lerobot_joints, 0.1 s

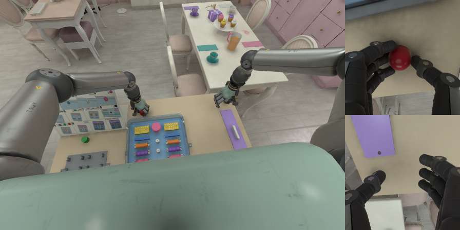R joints 92 53 -122 91 -59 0 38, 513 -377 119, 0 1 -100, 0 100 1, 53, tips 0 -36 145, 23 34 147, 0 34 147, -23 34 147. L joints 77 17 -120 66 -54 2 38, 568 152 19, 0 0 -100, 26 96 0, 31, tips 0 21 143, 23 -18 145, 0 -27 146, -23 -18 145. Torso joints 852. Base. Camera 120 -9 779, 46 -6 -89, -12 -99 0
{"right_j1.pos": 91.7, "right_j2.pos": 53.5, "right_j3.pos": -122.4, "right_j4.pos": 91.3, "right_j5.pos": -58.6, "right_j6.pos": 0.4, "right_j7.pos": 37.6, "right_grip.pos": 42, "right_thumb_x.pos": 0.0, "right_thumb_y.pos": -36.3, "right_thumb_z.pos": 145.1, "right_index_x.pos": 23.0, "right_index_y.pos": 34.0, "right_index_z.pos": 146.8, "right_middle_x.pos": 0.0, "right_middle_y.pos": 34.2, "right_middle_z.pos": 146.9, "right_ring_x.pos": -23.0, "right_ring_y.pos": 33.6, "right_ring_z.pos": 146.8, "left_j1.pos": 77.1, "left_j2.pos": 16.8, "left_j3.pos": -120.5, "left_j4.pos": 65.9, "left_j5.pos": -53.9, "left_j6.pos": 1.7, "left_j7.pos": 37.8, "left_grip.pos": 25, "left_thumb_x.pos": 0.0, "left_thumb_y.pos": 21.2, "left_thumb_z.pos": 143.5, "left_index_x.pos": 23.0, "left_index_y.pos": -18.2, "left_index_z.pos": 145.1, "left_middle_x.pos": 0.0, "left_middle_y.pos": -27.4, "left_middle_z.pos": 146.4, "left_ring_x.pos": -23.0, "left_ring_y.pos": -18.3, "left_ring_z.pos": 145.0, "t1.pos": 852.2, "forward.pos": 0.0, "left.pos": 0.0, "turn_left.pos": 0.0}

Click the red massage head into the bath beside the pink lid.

{"right_j1.pos": 90.8, "right_j2.pos": 52.7, "right_j3.pos": -122.5, "right_j4.pos": 87.7, "right_j5.pos": -57.9, "right_j6.pos": 1.8, "right_j7.pos": 35.3, "right_grip.pos": 41, "right_thumb_x.pos": 0.0, "right_thumb_y.pos": -36.2, "right_thumb_z.pos": 145.1, "right_index_x.pos": 23.0, "right_index_y.pos": 33.6, "right_index_z.pos": 146.7, "right_middle_x.pos": 0.0, "right_middle_y.pos": 33.8, "right_middle_z.pos": 146.8, "right_ring_x.pos": -23.0, "right_ring_y.pos": 33.3, "right_ring_z.pos": 146.8, "left_j1.pos": 79.1, "left_j2.pos": 18.4, "left_j3.pos": -119.5, "left_j4.pos": 69.4, "left_j5.pos": -55.6, "left_j6.pos": 1.2, "left_j7.pos": 38.9, "left_grip.pos": 13, "left_thumb_x.pos": 0.0, "left_thumb_y.pos": 15.4, "left_thumb_z.pos": 141.7, "left_index_x.pos": 23.0, "left_index_y.pos": -17.1, "left_index_z.pos": 144.8, "left_middle_x.pos": 0.0, "left_middle_y.pos": -19.4, "left_middle_z.pos": 145.4, "left_ring_x.pos": -23.0, "left_ring_y.pos": -17.8, "left_ring_z.pos": 144.7, "t1.pos": 852.3, "forward.pos": 0.0, "left.pos": 0.0, "turn_left.pos": 0.0}
